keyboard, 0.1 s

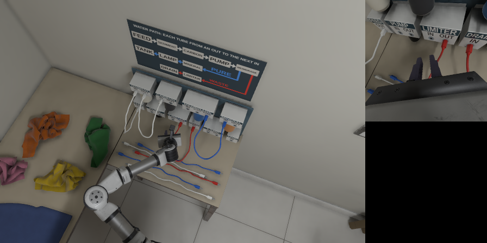R -79 1416 565, -7 69 72, 100 -1 10, 19. Base. Camera 1535, -1 91 40, 100 1 0

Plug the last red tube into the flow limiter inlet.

> a8 s6 q4
